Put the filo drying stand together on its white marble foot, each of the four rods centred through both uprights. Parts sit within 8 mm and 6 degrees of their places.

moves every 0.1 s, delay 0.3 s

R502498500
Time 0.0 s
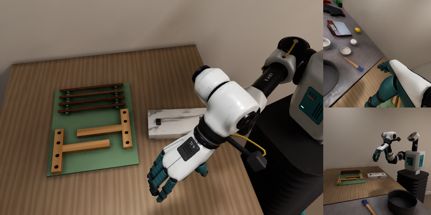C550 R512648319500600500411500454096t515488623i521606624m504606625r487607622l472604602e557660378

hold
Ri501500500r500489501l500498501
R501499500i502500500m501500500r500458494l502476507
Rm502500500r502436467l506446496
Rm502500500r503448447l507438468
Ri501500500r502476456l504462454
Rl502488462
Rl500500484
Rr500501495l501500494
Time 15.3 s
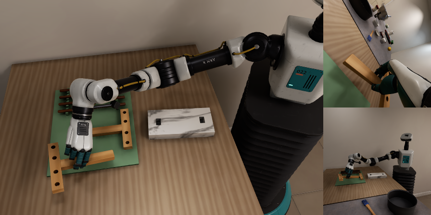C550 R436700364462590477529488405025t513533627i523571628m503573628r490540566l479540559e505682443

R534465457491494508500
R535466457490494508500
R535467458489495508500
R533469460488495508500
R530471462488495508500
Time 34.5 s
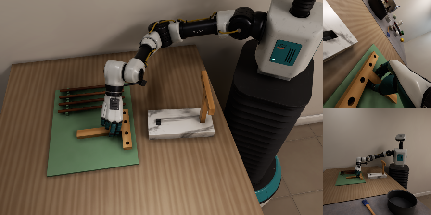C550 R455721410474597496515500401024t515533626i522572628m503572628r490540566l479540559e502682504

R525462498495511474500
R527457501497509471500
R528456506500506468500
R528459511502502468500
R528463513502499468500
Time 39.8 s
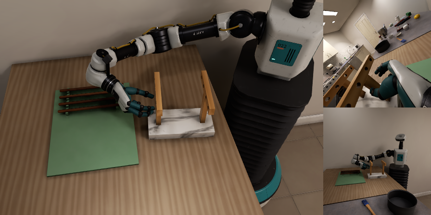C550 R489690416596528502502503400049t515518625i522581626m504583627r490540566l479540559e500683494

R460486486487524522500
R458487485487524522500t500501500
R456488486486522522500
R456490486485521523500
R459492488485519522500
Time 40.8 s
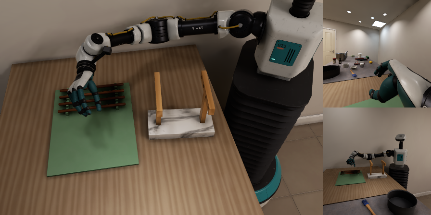C550 R442681400534561428455443431045t515517625i524577626m507577625r490540566l479540559e499674499

hold
R502498501
hold
R500498501500501500500
R497498500500503502500
R492497500499506503500
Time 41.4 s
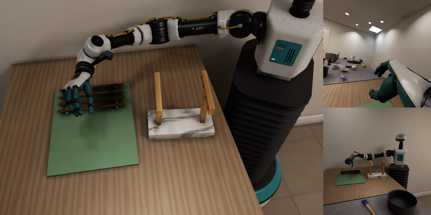C550 R438681398524560423456436437045t515517625i524577626m507577625r490540566l479540559e499675499

R486496501498508505500
R480495502498511507500
R476494503498514509500
R472492505497516510500
R469488507496517512500
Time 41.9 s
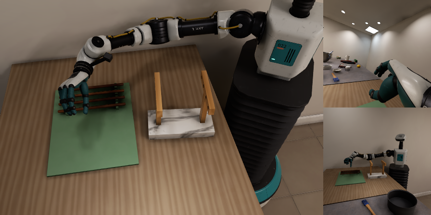C550 R432680398513559421454433442045t515517625i524577626m507577625r490540566l479540559e499675499

R469485510496519514500
R469482513495520516500
R470478516494520517500
R473474519494520518500
R478471521494520519500
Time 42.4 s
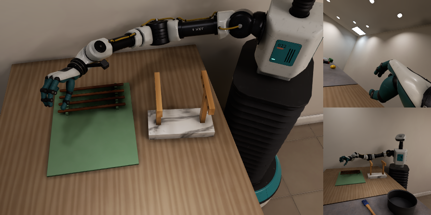C550 R413675402475553419455420461045t515517625i524577626m507577625r490540566l479540559e499676499

R483469522493520520500
R488467522492518519500
R494467521492516518500
R499468521493515518500
R504471520493513517500
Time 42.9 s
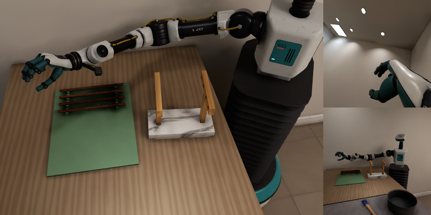C550 R398661414433528431476404485045t515517625i524577626m507577625r490540566l479540559e499677500

R506474519494511515500
R507477517494510513500
R508480514495508511500
R508485510496505509500
R507490507498503506500
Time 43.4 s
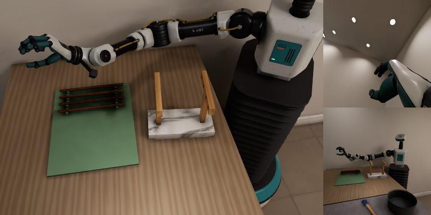C550 R396645425414497449504400500045t515517625i524577626m507577625r490540566l479540559e500678500

R505494504499502503500
hold
hold
hold
hold
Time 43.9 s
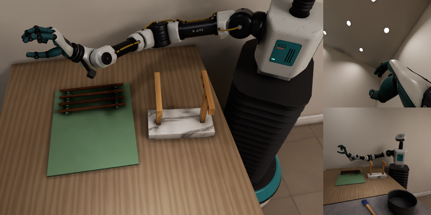C550 R398640429412485455515401503045t515517625i524577626m507577625r490540566l479540559e500679500

hold
R503497502
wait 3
R503497501
R503492501e501498498
R504484501499500500500e502492496
R504477502e502486495
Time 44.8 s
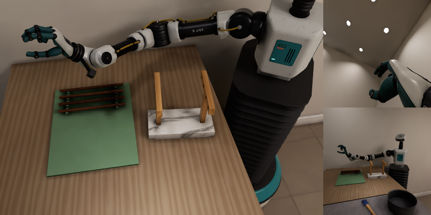C550 R398639430412485456515401504045t515517625i524577626m507577625r490540566l479540559e500679500

R504473502e502483495
R503470501e501482495
R503475501e502484495
R502478501e502484495
R502478501e502484495
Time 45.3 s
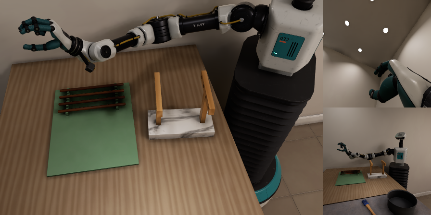C550 R398631430412484456515401505045t515517625i524577626m507577625r490540566l479540559e500672499

R503478500e502484495
R504480500e502484495
R504478500e502483496
R503479500e501483496
R503481500e501484496
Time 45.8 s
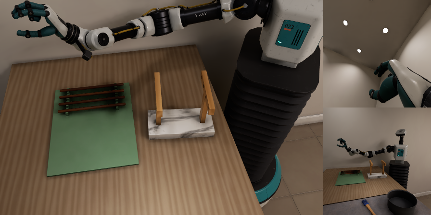C550 R398619430412484456515401504045t515517625i524577626m507577625r490540566l479540559e501663498

R503480501e501483496
R503483501e502484496
R503489500e502489496
hold
hold
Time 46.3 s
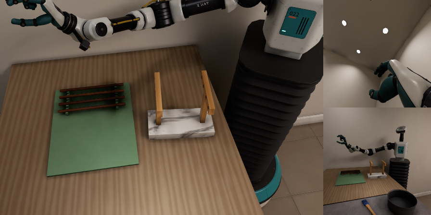C550 R398608430412484456515401505045t515517625i524577626m507577625r490540566l479540559e502653496

hold
hold
hold
B502501502
B509506510
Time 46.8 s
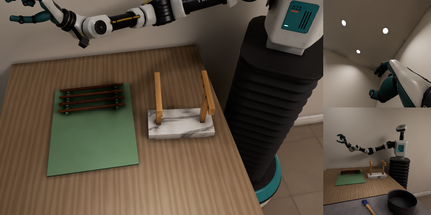C550 R398607429412484456515401504045t515517625i524577626m507577625r490540566l479540559e502650496

B519513520
B529520530
B536525537
B539527541
B539527542
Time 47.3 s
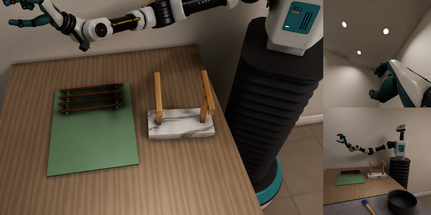C550 R400606420413484453515401506045t515517625i524577626m507577625r490540566l479540559e503650487

B535525538
R501497509500500500500 B530521532
B521514522
B510507511
hold
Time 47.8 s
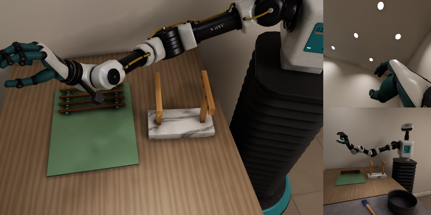C550 R418606360421484441514401507045t515517625i524577626m507577625r490540566l479540559e509650446

hold
R503497503
hold
hold
hold
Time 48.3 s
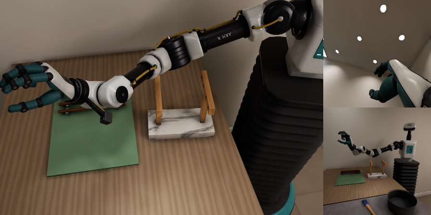C550 R424606348424484437514401508045t515517625i524577626m507577625r490540566l479540559e512649435

hold
hold
R507503505503498505500t500502500i500497500m500498500
R514509506508497511500t500510500i500494500m500490500
R520515508512495517500
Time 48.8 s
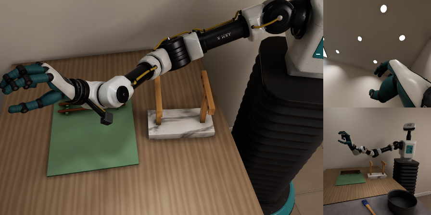C550 R425606346424485437514401507045t515517625i524577626m507577625r490540566l479540559e512650434

R524518510515493521500t500505500i500494500m500495500
R527523511517491524500i500498500
R528524512518489526500t500506498i499495499m500497499r500500499l500500499
R529527513519488525500t500500499i500499500m500499500r500500501l500499500
R529529513520488525500t501506499i500496499m500497499r500500499
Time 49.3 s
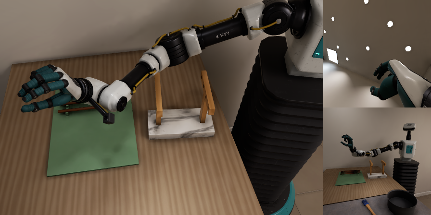C550 R431613349432479429536407493028t515526625i524570626m507568625r490540566l479540559e511650442

R528530514520487525500t501510498i500494499m499495499r500500497l501500498
R527533516520487525500t501514497i499492498m499493498r500500497
R526536516521487525500t499496501i500502501m500502501r500500501l500500501
R525537517520487525500l500500502
R524538518520487524500i501505501
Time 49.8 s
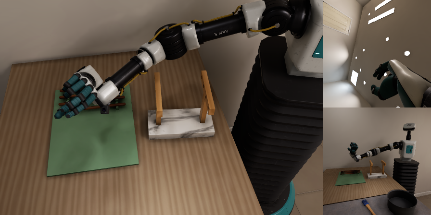C550 R445629354459482411576439477019t516531623i524565625m506565624r490540565l478539559e511649448

R522538518520487524500
R520538520520486524500
R519537521520485523500
R516536523520484523500
R513535525520483523500
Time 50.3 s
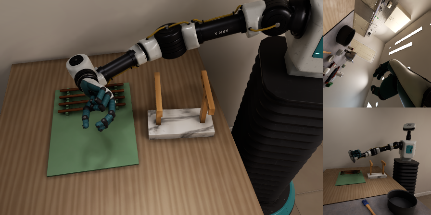C550 R456649361482502402597483482023t515528624i524566625m506567625r490540566l479539559e510647447

R510532527520483522500
R508530529521483521500
R505527531521482520500
R502525533521482520500
R500523533521482519500
